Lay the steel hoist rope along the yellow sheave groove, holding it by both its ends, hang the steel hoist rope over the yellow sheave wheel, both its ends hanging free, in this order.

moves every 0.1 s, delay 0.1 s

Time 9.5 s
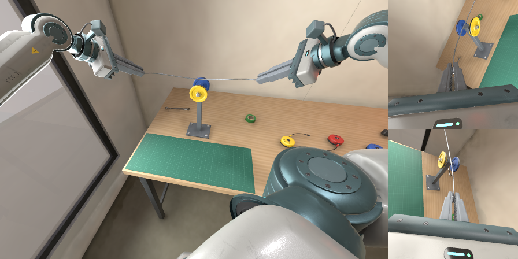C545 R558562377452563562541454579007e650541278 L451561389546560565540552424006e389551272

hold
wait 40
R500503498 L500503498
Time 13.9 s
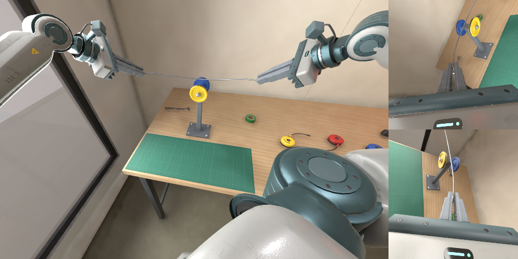C545 R558563377452563562541454579007e650541278 L451563389546560565540552424006e389552272

R499513498 L500513498
R500513498 L500513498
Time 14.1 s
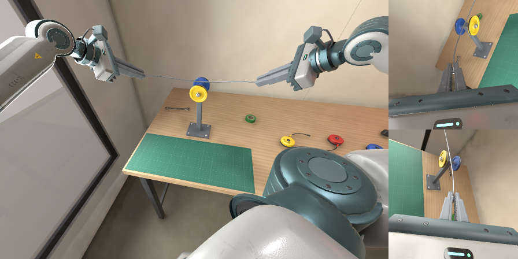C545 R558566377452563562541454579007e650542278 L451565389546560565540552424006e389553271

R500513497 L500513498
R501513498500499501500 L499513499499501499500
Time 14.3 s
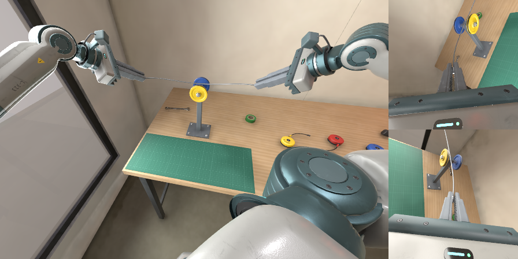C545 R558568377452563562541454579007e650543277 L451568389546560565540552424006e388555271

R502514499499498502500 L498514500498502497500
R503515501499496503500 L498515501497503496500
